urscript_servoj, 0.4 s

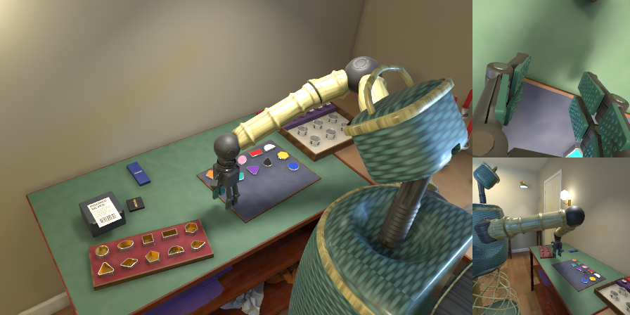R joints 107 39 57 114 94 65 -21, 659 -129 83, 0 0 -100, 100 2 0, 55. Torso joints 642. Camera -117 576 1156, 55 -53 -65, -67 -74 4
servoj([1.8717, 0.6864, 0.9962, 1.9967, 1.6401, 1.1319, -0.3651])
rq_move(129)
set_torso([0.642])

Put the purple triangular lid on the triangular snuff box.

servoj([1.8835, 0.7732, 0.9731, 1.9476, 1.6588, 1.1444, 0.0332])
